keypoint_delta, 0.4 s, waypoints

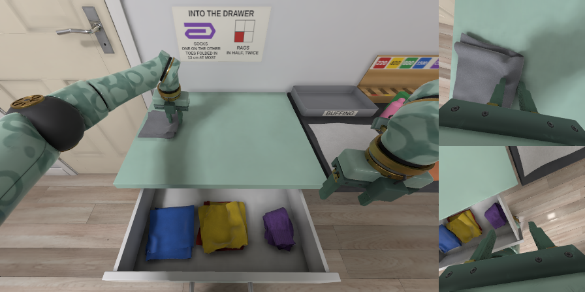R 263 334 152, 0 100 0, 98 0 -17, 69. L -167 411 494, -9 99 14, 100 9 0, 27. Base. Head 0 49. Camera 1192, 0 75 66, 100 0 0

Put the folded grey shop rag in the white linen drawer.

R500500500500500500500500500 L500508499495499501504500501 B500500500
